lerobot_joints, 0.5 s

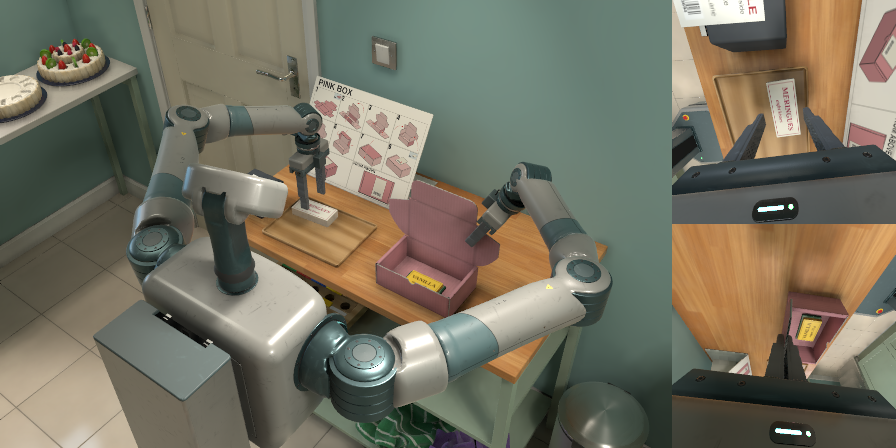R joints 87 31 -88 76 108 -71 -48, 721 -93 155, -1 47 -88, -100 1 1, 3. L joints 96 44 -113 72 101 -73 -61, 709 410 74, 0 -1 -100, 100 8 -1, 71. Torso joints 711. Base. Camera -467 -660 1301, 59 49 -64, 61 -79 -5
{"right_j1.pos": 87.3, "right_j2.pos": 30.6, "right_j3.pos": -88.3, "right_j4.pos": 75.7, "right_j5.pos": 108.3, "right_j6.pos": -70.5, "right_j7.pos": -48.1, "right_grip.pos": 2, "left_j1.pos": 96.0, "left_j2.pos": 44.4, "left_j3.pos": -113.2, "left_j4.pos": 71.7, "left_j5.pos": 100.7, "left_j6.pos": -73.2, "left_j7.pos": -60.7, "left_grip.pos": 55, "t1.pos": 711.3, "forward.pos": 0.0, "left.pos": 0.0, "turn_left.pos": 0.0}

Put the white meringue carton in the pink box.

{"right_j1.pos": 87.3, "right_j2.pos": 30.6, "right_j3.pos": -88.3, "right_j4.pos": 75.7, "right_j5.pos": 108.2, "right_j6.pos": -70.5, "right_j7.pos": -48.0, "right_grip.pos": 0, "left_j1.pos": 92.7, "left_j2.pos": 44.2, "left_j3.pos": -113.2, "left_j4.pos": 70.6, "left_j5.pos": 99.3, "left_j6.pos": -70.4, "left_j7.pos": -61.0, "left_grip.pos": 56, "t1.pos": 711.2, "forward.pos": -0.1, "left.pos": -0.1, "turn_left.pos": 0.0}
